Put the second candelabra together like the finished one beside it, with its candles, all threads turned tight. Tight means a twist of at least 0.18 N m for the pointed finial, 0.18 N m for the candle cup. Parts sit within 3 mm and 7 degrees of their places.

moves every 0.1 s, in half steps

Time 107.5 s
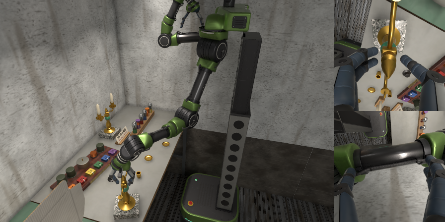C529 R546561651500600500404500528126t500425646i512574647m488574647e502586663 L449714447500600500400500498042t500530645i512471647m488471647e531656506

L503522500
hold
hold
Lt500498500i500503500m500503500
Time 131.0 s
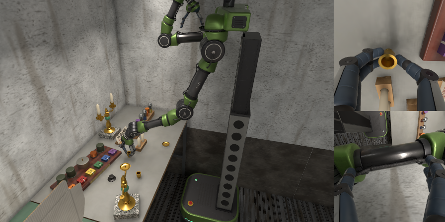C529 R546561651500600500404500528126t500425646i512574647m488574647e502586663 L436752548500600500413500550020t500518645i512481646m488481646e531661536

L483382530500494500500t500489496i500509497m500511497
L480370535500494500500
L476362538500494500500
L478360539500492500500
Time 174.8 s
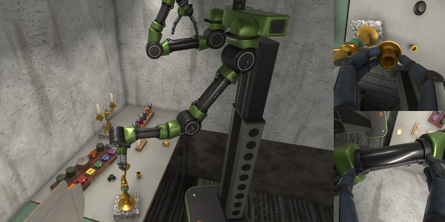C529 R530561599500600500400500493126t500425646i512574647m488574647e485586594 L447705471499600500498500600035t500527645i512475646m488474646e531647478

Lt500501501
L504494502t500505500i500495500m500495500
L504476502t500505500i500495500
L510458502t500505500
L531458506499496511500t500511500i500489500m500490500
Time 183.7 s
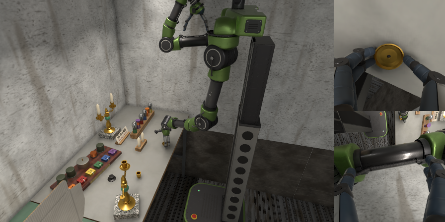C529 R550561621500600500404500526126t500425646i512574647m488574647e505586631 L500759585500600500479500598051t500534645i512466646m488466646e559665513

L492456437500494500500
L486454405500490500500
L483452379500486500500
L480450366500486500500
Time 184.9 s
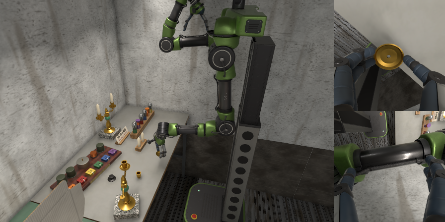C529 R550561620500600500404500526126t500425646i512574647m488574647e505586631 L491737528500600501459499591051t500534645i512466646m488466646e583665502

L478450357497486500500
L480450356499486498500
L480450356499486498500
L479450354499484498500
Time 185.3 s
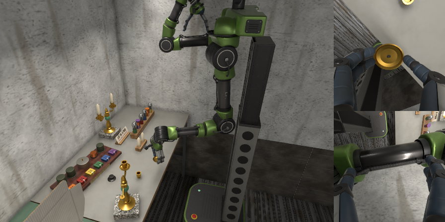C529 R550561620500600500404500526126t500425646i512574647m488574647e505586631 L488729507500600501452499588051t500534645i512466646m488466646e581665507

L479450354497484500500
L479450354497484500500
L479450354498484501500
L479450354498486501500
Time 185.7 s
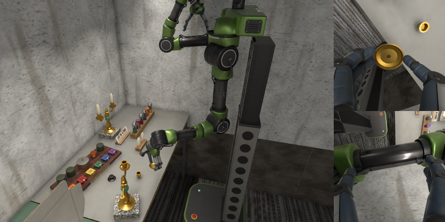C529 R550561620500600500404500526126t500425646i512574647m488574647e505586631 L484722485500600501445499583051t500534645i512466646m488466646e573666507

L480450356499486498500
L478448357499486498500
L478448357499484498500
L472448360499484498500
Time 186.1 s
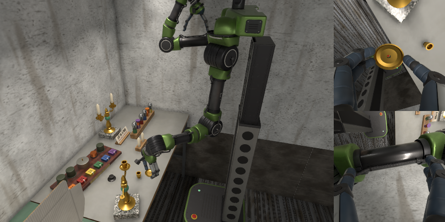C529 R550561620500600500404500526126t500425646i512574647m488574647e505586631 L480715463500600501438499579051t500534645i512466646m488466646e562666501

L465446360497484500500
L452446369498484501500
L436444379498484501500
L419446393500484500500
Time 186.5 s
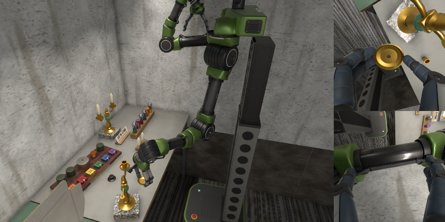C529 R550561620500600500404500526126t500425646i512574647m488574647e505586631 L472707443500600500432500573051t500534645i512466646m488466646e550663489

L404450403500484500500
L403460420500486500500
L415470438498488501500
L440480459
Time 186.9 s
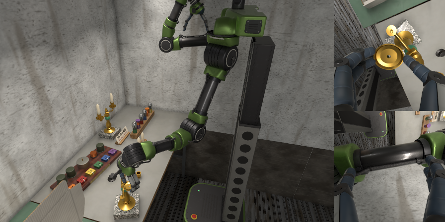C529 R549561620500600500404500526126t500425646i512574647m488574647e505586631 L458701430500600501427500568051t500534645i512466646m488466646e536656476

L467488478
L487494490498498501500
hold
hold
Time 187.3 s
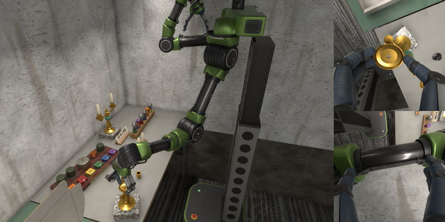C529 R550561620500600500404500526126t500425646i512574647m488574647e505586631 L455701428500600500426500567051t500534645i512466646m488466646e533654473

hold
hold
hold
hold
L504496505
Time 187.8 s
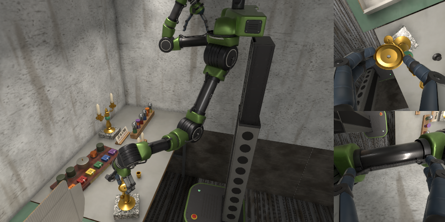C529 R549561620500600500404500526126t500425646i512574647m488574647e505586631 L455701428500600500426500567051t500534645i512466646m488466646e533654473

hold
hold
hold
hold
L494506487
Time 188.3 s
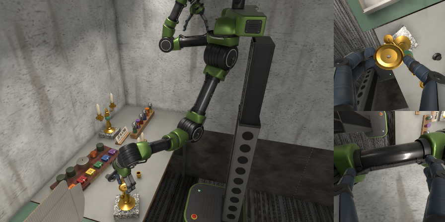C529 R550561620500600500404500526126t500425646i512574647m488574647e505586631 L455701428500600500426500567051t500534645i512466646m488466646e533654474

L486514473503500500500
L482522468
L486524473
L492520484501500502500
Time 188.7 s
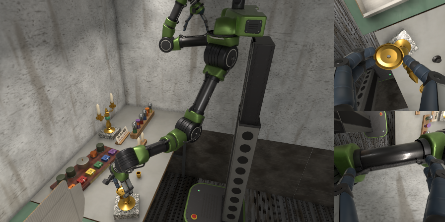C529 R549561620500600500404500526126t500425646i512574647m488574647e505586631 L452704424500600502426499567051t500534645i512466646m488466646e530651470

hold
hold
hold
hold
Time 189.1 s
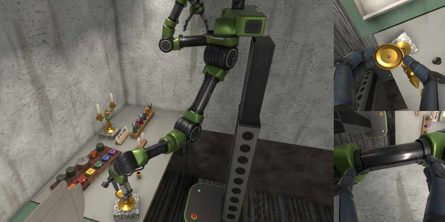C529 R550561620500600500404500526126t500425646i512574647m488574647e505586631 L452705423499600502426498567051t500534645i512466646m488466646e529651469

hold
L501500502
L501502502
L501506502
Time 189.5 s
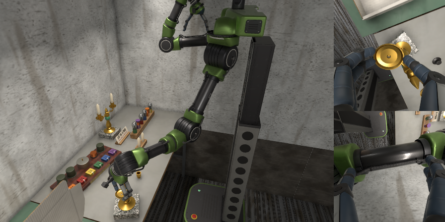C529 R549561620500600500404500526126t500425646i512574647m488574647e505586631 L452706423499600502426498567051t500534645i512466646m488466646e529651469

L503508503
L503510503
L503512503
L503514500
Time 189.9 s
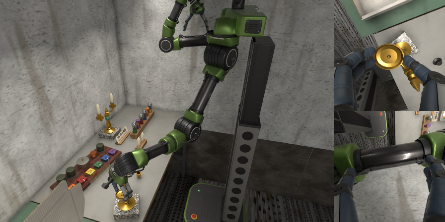C529 R550561620500600500404500526126t500425646i512574647m488574647e505586631 L451707423499600502426498567051t500534645i512466646m488466646e529651469

L503514500
L503510500
hold
hold
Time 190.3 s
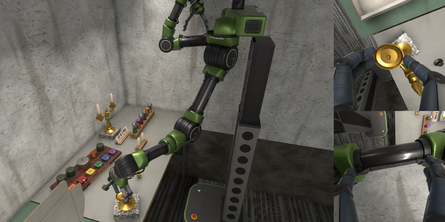C529 R549561620500600500404500526126t500425646i512574647m488574647e505586631 L451710423499600502426498567051t500535645i512466646m488466646e529651469

hold
Lt500496499i500502500m500503500
Lt500499500i500501500m500501500
Lt500501500i500499500m500499500
Lt500502500i500498500m500498500
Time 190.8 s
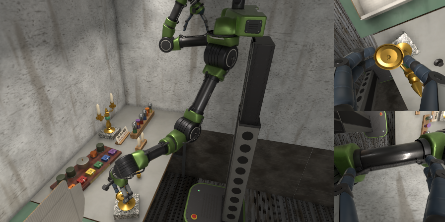C529 R550561620500600500404500526126t500425646i512574647m488574647e505586631 L451710423499600502426498567054t500536645i512465646m488465646e529651469

Lt500503500i500496500m500497500
Lt500504500i500495500m500495500
Lt500505500
hold
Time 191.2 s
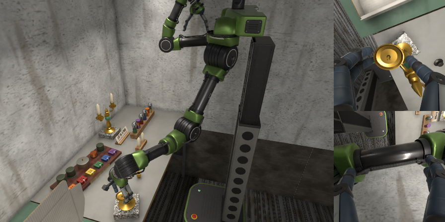C529 R549561620500600500404500526126t500425646i512574647m488574647e505586631 L451710423499600502426498567062t500540645i512461646m488461646e529651469

Lt500502500
hold
L503494503t500496500i500504500m500504500
L503476503t500495500i500505500m500505500
L504452507498500504500t500495500m500505500
L505428522493500514500t500495500i500505500m500505500
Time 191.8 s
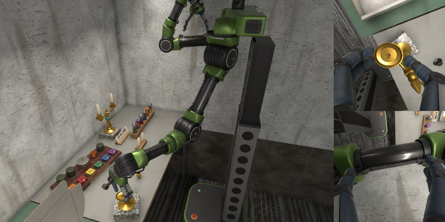C529 R549561620500600500404500526126t500425646i512574647m488574647e505586631 L451707423499600501426498567056t500537645i512464646m488464646e529651469

L509412542486500524500t500495500i500505500m500505500
L513410569481500534500i500503500m500502500
L516418595480500542500i500502500m500502500
L520438618481500546500t500497500i500502500m500502500
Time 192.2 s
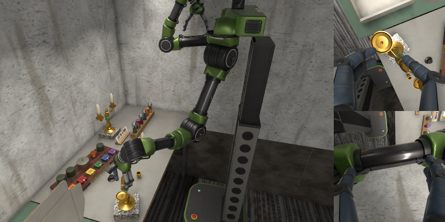C529 R549561620500600500404500526126t500425646i512574647m488574647e505586631 L452695431484599493426493567048t500533645i512468646m488468646e538658479

L519458637483500548500t500499500i500501500m500501500
L521476648487500547500
L521488654492500543500t500501500
L521494654496502539500
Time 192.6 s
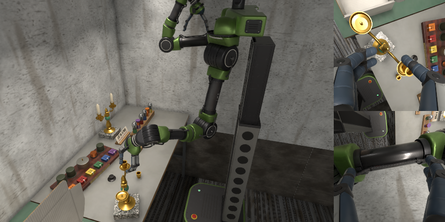C529 R550561620500600500404500526126t500425646i512574647m488574647e505586631 L454689452461591486429481568046t500532645i512469646m488469646e556665497

L519498655502504534500
L519500655507504528500
L518504654514504520500
L517522647515504509500
